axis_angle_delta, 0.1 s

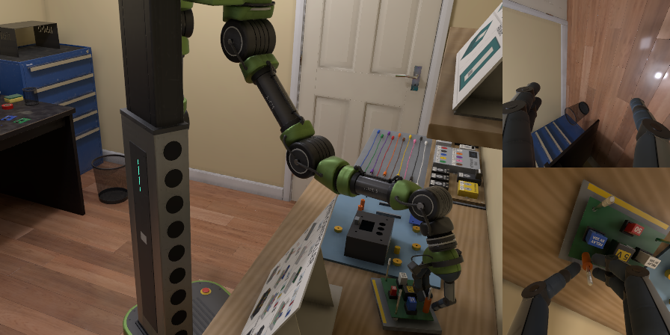R 144 -875 913, 6 7 -100, 23 97 8, 16, tips 0 -17 145, 12 16 146, -12 16 146. L 217 647 768, 54 41 -74, -62 -40 -67, 126, tips 0 75 145, 12 -74 147, -12 -74 147. Base. Camera -723 -1295 1620, 56 72 -41, 80 -60 3

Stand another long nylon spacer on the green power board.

right position: 0.1 0.2 4.0; gripper: 1.7; thumb: 0.0 -0.1 0.0; index: 0.0 0.1 0.0; middle: 0.0 0.1 0.0
left position: 0.0 0.0 0.0; rotation: -0.95 0.30 0.02 0.1
base: 0.0 0.0 0.0
